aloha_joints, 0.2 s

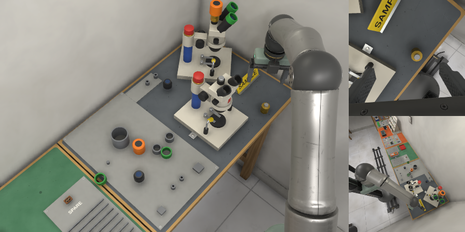R joints 44 40 -8 85 6 56 -2, 426 -445 150, 0 0 -100, -78 -62 0, 98. Torso joints 508. Base. Camera 113 361 1118, 37 -42 -83, -74 -67 1
[0.762, 0.691, -0.142, 1.478, 0.110, 0.981, -0.035, 0.89, 0.508, 0.000, 0.000, 0.000]

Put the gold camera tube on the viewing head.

[0.779, 0.725, -0.168, 1.543, 0.145, 0.886, 0.031, 0.89, 0.508, 0.000, 0.000, 0.000]
